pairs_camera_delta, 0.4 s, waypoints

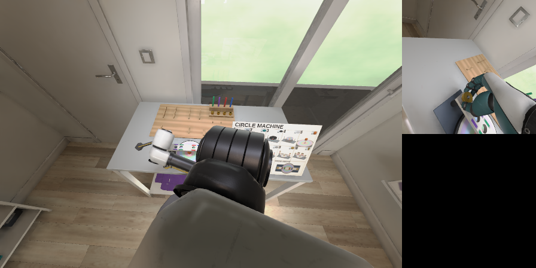R -202 63 742, 0 60 80, -38 -74 55, 20, tips 16 34 125, 25 68 126, 5 68 125, -11 43 56, -22 42 51. Base. Head -67 53. Camera 1549, 0 -60 -80

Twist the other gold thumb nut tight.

position x=-1 y=+1 z=+0 rotation rx=-0.1 ry=+5.6 rz=+7.1 grip=-14 thumb thumb_x=+6 thumb_y=+35 thumb_z=-16 index index_x=-4 index_y=-19 index_z=-6 middle middle_x=+1 middle_y=-18 middle_z=-7 ring ring_x=+0 ring_y=+0 ring_z=+0 little little_x=+1 little_y=-1 little_z=+1 | head pan=+0.1 tilt=+0.0
